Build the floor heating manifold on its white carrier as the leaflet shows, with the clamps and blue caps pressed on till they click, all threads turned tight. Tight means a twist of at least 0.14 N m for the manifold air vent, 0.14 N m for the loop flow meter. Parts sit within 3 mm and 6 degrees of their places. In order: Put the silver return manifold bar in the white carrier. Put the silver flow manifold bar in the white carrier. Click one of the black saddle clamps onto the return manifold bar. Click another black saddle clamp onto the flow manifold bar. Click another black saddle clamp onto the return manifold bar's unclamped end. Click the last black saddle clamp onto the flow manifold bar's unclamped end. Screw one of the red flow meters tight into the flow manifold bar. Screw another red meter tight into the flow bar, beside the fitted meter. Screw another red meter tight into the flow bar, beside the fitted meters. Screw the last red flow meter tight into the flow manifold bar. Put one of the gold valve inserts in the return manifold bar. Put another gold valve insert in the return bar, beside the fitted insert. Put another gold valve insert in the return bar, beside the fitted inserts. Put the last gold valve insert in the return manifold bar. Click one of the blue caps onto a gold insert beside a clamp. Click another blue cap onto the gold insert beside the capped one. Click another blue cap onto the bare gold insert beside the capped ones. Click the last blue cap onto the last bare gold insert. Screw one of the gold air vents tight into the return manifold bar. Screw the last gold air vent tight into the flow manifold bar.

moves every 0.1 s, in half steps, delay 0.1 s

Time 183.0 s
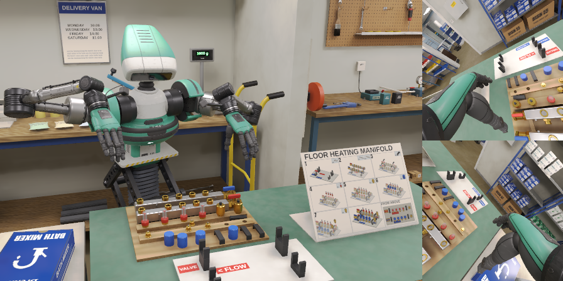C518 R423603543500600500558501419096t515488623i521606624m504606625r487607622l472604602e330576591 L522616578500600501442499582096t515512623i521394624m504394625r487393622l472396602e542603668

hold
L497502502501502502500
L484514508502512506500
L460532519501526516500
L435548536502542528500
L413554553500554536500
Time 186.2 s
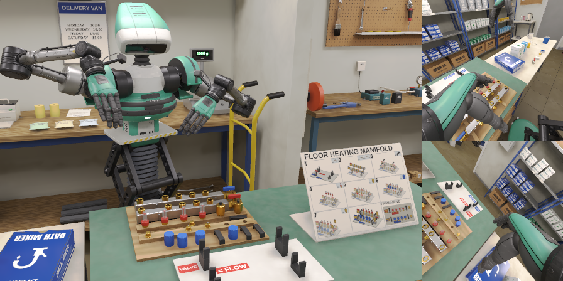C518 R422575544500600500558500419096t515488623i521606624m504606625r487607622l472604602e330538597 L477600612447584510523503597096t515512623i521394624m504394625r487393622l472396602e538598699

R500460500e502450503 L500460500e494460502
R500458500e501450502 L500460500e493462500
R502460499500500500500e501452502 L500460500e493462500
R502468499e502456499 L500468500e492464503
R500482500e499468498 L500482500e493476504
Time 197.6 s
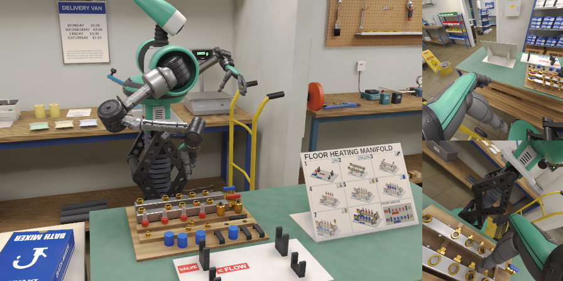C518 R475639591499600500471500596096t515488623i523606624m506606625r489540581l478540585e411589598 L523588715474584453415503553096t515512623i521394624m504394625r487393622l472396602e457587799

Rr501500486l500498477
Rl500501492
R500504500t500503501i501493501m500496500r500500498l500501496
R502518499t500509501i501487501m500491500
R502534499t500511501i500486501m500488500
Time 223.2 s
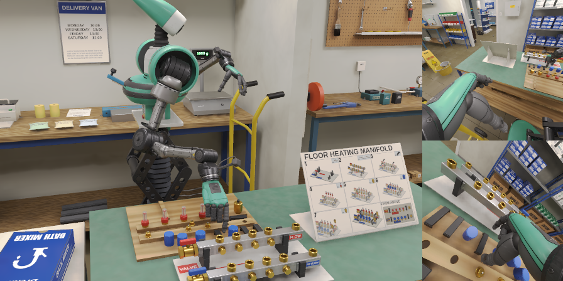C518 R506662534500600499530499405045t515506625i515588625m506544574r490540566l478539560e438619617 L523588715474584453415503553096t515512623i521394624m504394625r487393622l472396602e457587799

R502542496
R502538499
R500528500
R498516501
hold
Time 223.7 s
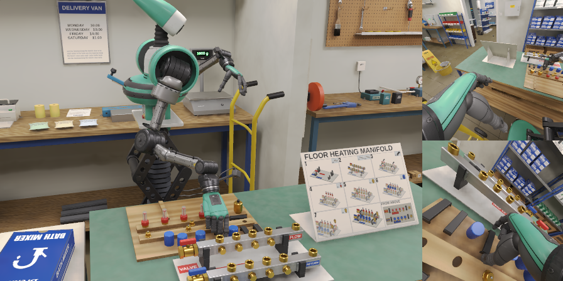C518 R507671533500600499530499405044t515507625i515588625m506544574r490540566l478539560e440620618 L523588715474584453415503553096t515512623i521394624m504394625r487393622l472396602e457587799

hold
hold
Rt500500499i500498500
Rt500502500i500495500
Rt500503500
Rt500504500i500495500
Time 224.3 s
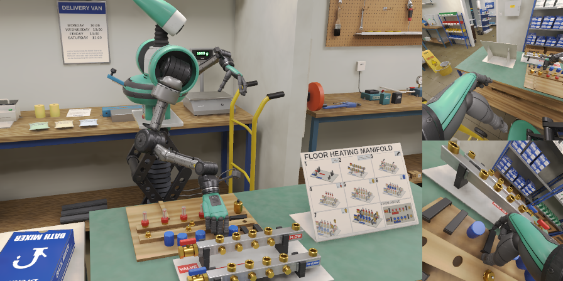C518 R507671534500600499530499405040t515509625i515584625m506544574r490540566l478539560e440620618 L523588715474584453415503553096t515512623i521394624m504394625r487393622l472396602e457587799

Ri500495500
Rt501500500i500498500
Rt501506500i501493500m500500498r500500498l501500498
Rt501512499i501488499m500500497r500500497
Rt500514499i501486499m500500497l501500497
Rt500516498i501485498m500500497r500500497
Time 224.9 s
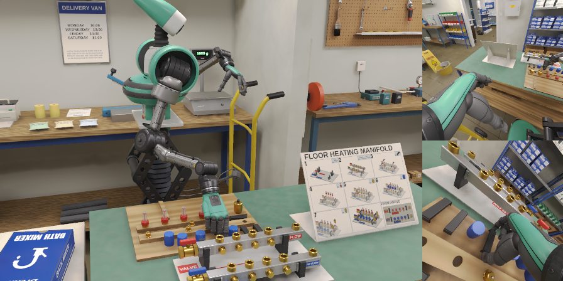C518 R507671533500600499530499405037t515510624i515581626m506544571r490540564l479539557e440620618 L523588715474584453415503553096t515512623i521394624m504394625r487393622l472396602e458587799

Ri501484498m500500497r500500497l501500497
Rm500500497r500500497
Rm500500497r500500497l500500498
R500496500t501515499m500500497r500500497l500500498
R500486500
R500476500m500500497r500501498l500501498
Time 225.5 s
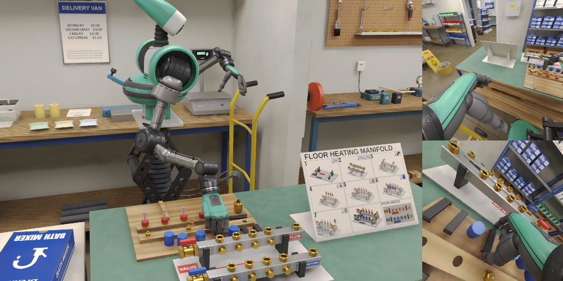C518 R507671533500600499530499405037t515510624i515581625m506544567r490540560l479539554e440620618 L523588715474584453415503553096t515512623i521394624m504394625r487393622l472396602e457587799

R500480500
R500490500
Rm500501498r500501499l500501499
hold
hold
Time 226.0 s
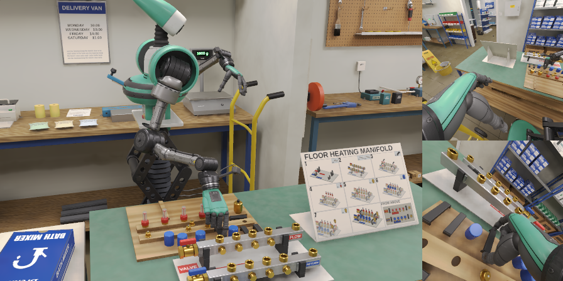C518 R507668534500600499530499405038t515510624i515581625m506545563r490541557l478541551e439620618 L523588715474584453415503553096t515512623i521394624m504394625r487393622l472396602e457587799

R500498500i501485498r499501499l500501499 L500502500
Re494502494 L500506500e502510499
Re493510493 L500514500e502518499
R500498500e494518494 L500520500e503528498
Re497526495 L500526500e503534498
Re497530495 L500530500e504538499
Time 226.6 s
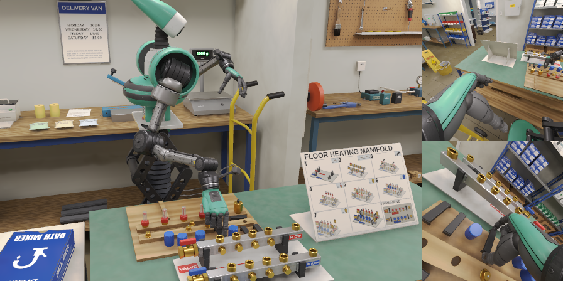C518 R507667533500600499530499405038t515510624i515581625m506545563r490542556l478542551e438623617 L523591715474584453415503553096t515512623i521394624m504394625r487393622l472396602e458592798

Re496534493 L500536500e504542499
Re497536492 L500538500e504546499
Re497538492 L500540500e506548501
Re498538489 L500542500e506548501
Re498536489 L501540502e506548501
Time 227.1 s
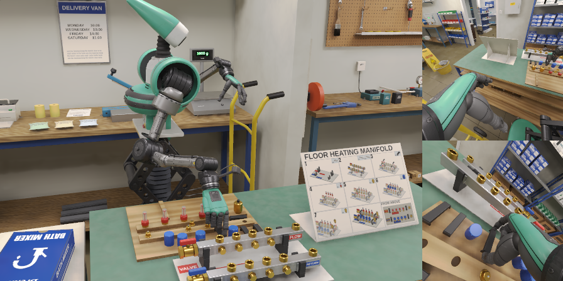C518 R507667534500600499530499405038t515510624i515581625m506545563r490542556l478542551e437633615 L523602715474584453415503553096t515512623i521394624m504394625r487393622l472396602e459604798

R499498498e499534488 L500538500e506546501
Re499532488 L500536500e507542503
Re501530490 L500532500e507538503
R500500500e500524493 L500528500e506532501
Re501518494 L500522500e503526501
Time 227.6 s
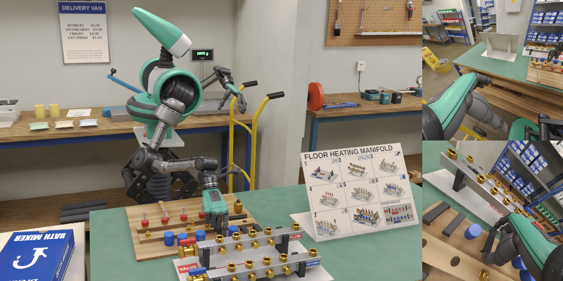C518 R507667534500600499530499405038t515510624i515581625m506545563r490542556l478542551e437641612 L523611715474584453415503553096t515512623i521394624m504394625r487393622l472396602e460615799

L500514500e503518501
Le500510500
Rt500516498r500501499 L499502498
hold
hold
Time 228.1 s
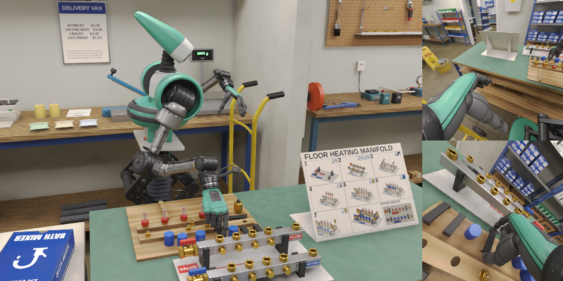C518 R507667533500600499530499405038t515510624i515581625m506545563r490542556l478542551e438642612 L523614715474584453415503553096t515512623i521394624m504394625r487393622l472396602e460617799

hold
R500484500
R501462497
R499438488
R497422473
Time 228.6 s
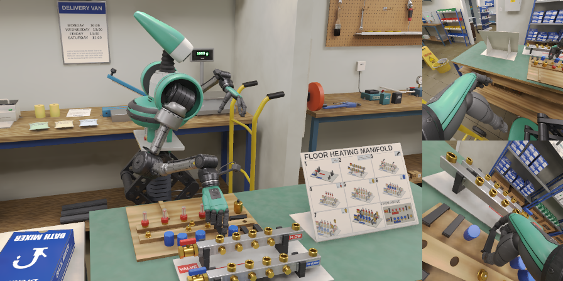C518 R507662533500600499530499405038t514510624i515581625m506545563r490543556l478542551e438641609 L523614715474584453415503553096t515512623i521394624m504394625r487393622l472396602e460617799

R496414447
R494416422 L500500500
R492434397
R490454384
R489478375e530454430
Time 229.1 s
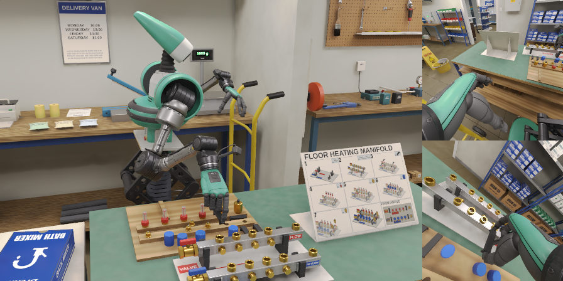C518 R505643515500600500530500405038t514510624i515581625m506545563r490543556l478542551e446633589 L523614715474584453415503553096t515512623i521394624m504394625r487393622l472396602e460617799

R490498372e531454438
R490520372497502499500e537456447
R490534380
R490548401
R492552423
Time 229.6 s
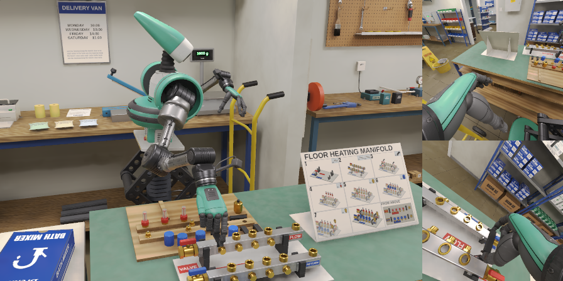C518 R503645483500600500530500405038t514510624i515581625m506545563r490543556l478542551e456621575 L523614715474584453415503553096t515512623i521394624m504394625r487393622l472396602e460617799

R495548453
R497538478
R497524492
R497512499
hold
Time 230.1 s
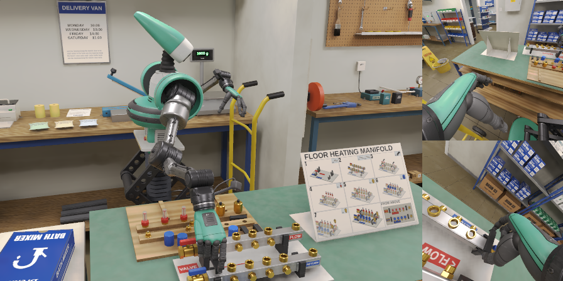C518 R502655474500600499529499404038t514510624i515581625m506545563r490543556l478542551e459619573 L523614715474584453415503553096t515512623i521394624m504394625r487393622l472396602e460617799

hold
R500500500
hold
R500502500t501519498i502482497
R498512501502502496500t502530495i504471494m500500501r500500501l501500501
R499524503503502493500t502534493i504467492
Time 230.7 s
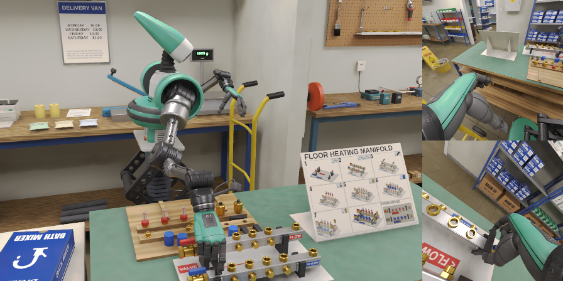C518 R502656474501600499529499404037t514510624i515580625m506545563r490543556l478542551e459620574 L523614715474584453415503553096t515512623i521394624m504394625r487393622l472396602e460617799

R499528503t502536492i503466491
R501526502t503536492m500500499r500501499
R498524501502500499500
R500522500
R500522500
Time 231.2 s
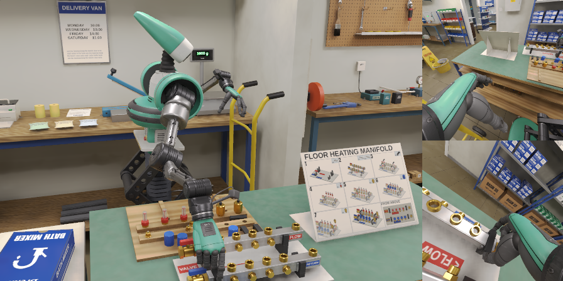C518 R502661474504600500529499404037t513511624i513580625m506545562r490543556l479542551e460621575 L523614715474584453415503553096t515512623i521394624m504394625r487393622l472396602e460617799

R498530501
R497530499
R497528499
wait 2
R497518499
R497510499
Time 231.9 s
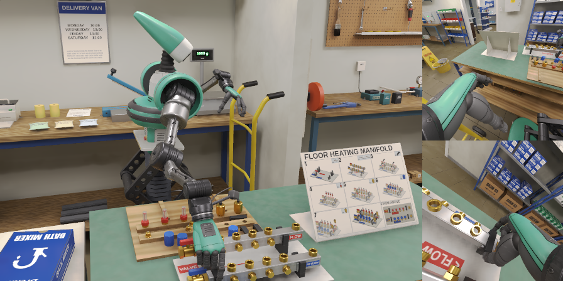C518 R502662475504600500529499404036t513511624i513581625m506545562r490543556l479542551e460621575 L523614716474584453415503553096t515512623i521394624m504394625r487393622l472396602e460617799

R499502498
R498496501
R498494501
R500494500
hold
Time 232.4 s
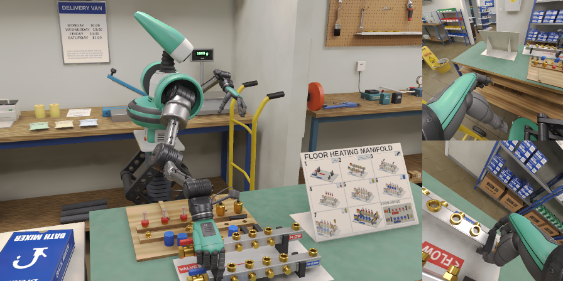C518 R502661474504600501528500404037t514511624i514580625m506545562r490543556l479542551e460621575 L523614715474584453415503553096t515512623i521394624m504394625r487393622l472396602e460617799

R500494500
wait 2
R500496500t502518498i503482498
R500498500t500501500i500500501
R500500500t500499500i500501500
R500500500t499499500i499501500
R498488501t500499500i500502500
R499472503500498500500t500498500i500502500
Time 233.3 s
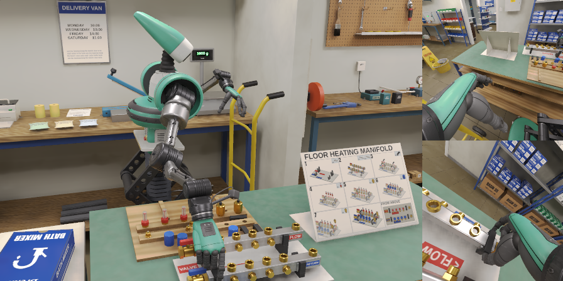C518 R502660474504600501528500404041t514508624i514583626m506545562r490543556l479542551e460621575 L523614715474584453415503553096t515512623i521394624m504394625r487393622l472396602e460617799

R503456512498486501500t501494500i501507500m500499504r500498503l500498502
R508452523498470501500t501496500i501504500m500499506r500499503l500499503
R515456538500450500500t501499500m500501507r500498506l501498506
R520462552500432500500m500500506l500499505
R523470559497420499500m500500505l500500503
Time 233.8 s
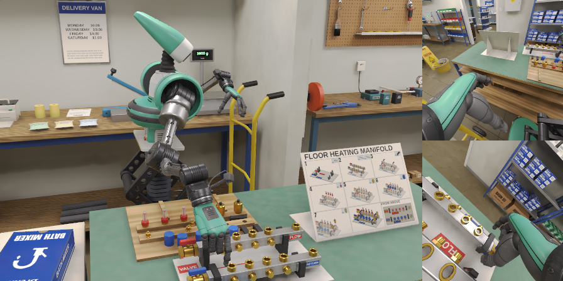C518 R505650482503600500558499419047t515504624i515588626m506545570r490541562l479540557e456621575 L523614715474584453415503553096t515512623i521394624m504394625r487393622l472396602e460617799

R525474563497414499500t500501500m500499504r500500502l500500502
R526480564500412500500r500500502
R526484564500412500500r500500502
R526488564499412498500r500500502l500499501
R526490564499410498500
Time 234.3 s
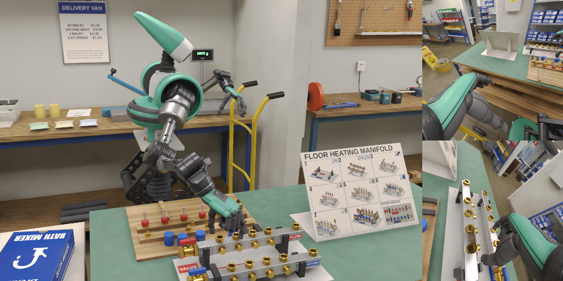C518 R512645498502600499598498483046t515505624i515588626m506544574r490541565l478539559e455618574 L523614715474584453415503553096t515512623i521394624m504394625r487393622l472396602e460617799

R526494564500410500500r500499501
R527496566500412500500
R527498566501412502500
R528500563501412502500e527464480
R528502563500412500500e515452476
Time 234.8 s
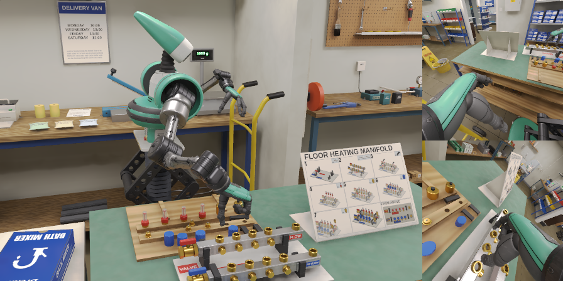C518 R518644514501600499586499552046t515505624i515588626m506544574r490540566l478539560e460613570 L523614715474584453415503553096t515512623i521394624m504394625r487393622l472396602e460617799

R526506564500412500500e518458481
R524510565501412502500e525462483
R526516564501414502500e530468487
R526526564501414502500e533478492
R527532562501416502500e536484496
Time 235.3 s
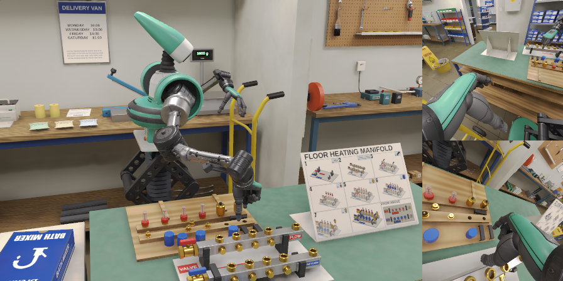C518 R525648532501600499517501599046t515505624i515588626m506544574r490540566l478539559e467603565 L523614715474584453415503553096t515512623i521394624m504394625r487393622l472396602e460617799

R522542555501426502500
R517550544501440502500
R512546528500462500500
R504536514500482500500
R501522504502494499500
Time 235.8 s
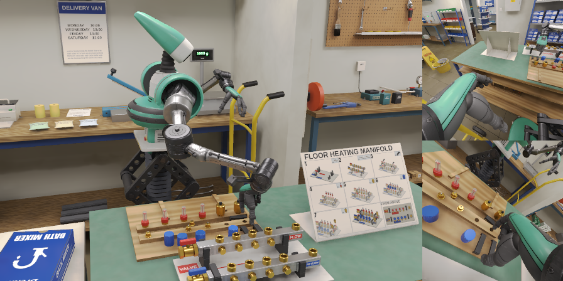C518 R529659542500600499471501596046t515505624i515588626m506544574r490540566l478539559e473602565 L523614715474584453415503553096t515512623i521394624m504394625r487393622l472396602e461617799

hold
R500502500500500500500
hold
hold
hold
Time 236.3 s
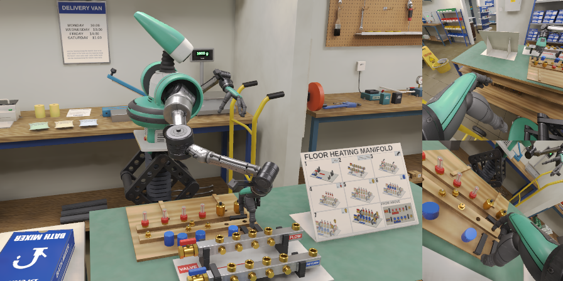C518 R529660542500600500470500596046t515505624i515588626m506544574r490540566l478539559e473602565 L523614715474584453415503553096t515512623i521394624m504394625r487393622l472396602e460617799

R499514496
R498530494
R499540496
R501540497
R501534497
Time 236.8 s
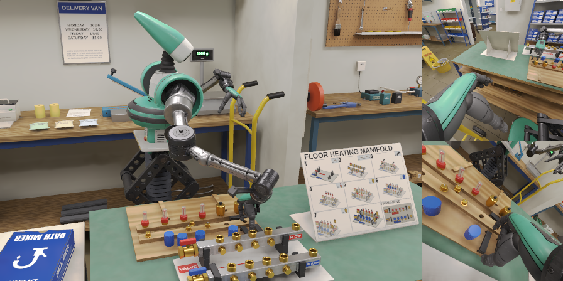C518 R529668541500600500471500596046t515505624i515588626m506544574r490540566l478539559e476603566 L523614715474584453415503553096t515512623i521394624m504394625r487393622l472396602e460618799

R499526498
R500514500
hold
R500500500
hold
Rt500503500i500498500
Rt500505500i500496500
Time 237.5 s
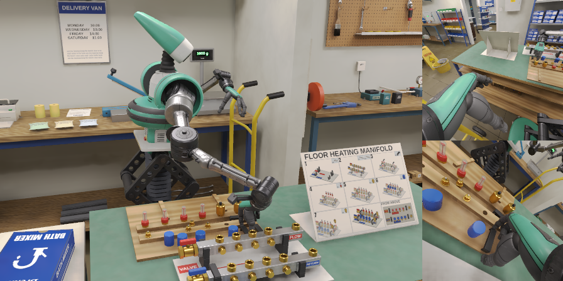C518 R529671541500600499471500596045t515505624i515588626m506544574r490540566l478539559e477604566 L523614715474584453415503553096t515512623i521394624m504394625r487393622l472396602e460617799

hold
Rt500504500i500496500
Rt500504500i500496500
Rt500499500i501500500
Rt501505500i501495500
Rt501511499i501490499m500500497r500500497l501501498
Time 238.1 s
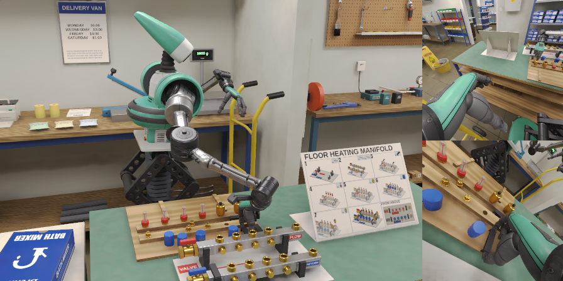C518 R529671541500600499471500596039t515509624i515584626m506544574r490540566l478539559e477604566 L523614715474584453415503553096t515512623i521394624m504394625r487393622l472396602e460617799

Rt501515499i501486499l501501497
Rm500500497r500500497
Rt501516498i501485498m500500497r500500497l501500498
Rm500500497r500500497l501500498
Rm500500497l500500498
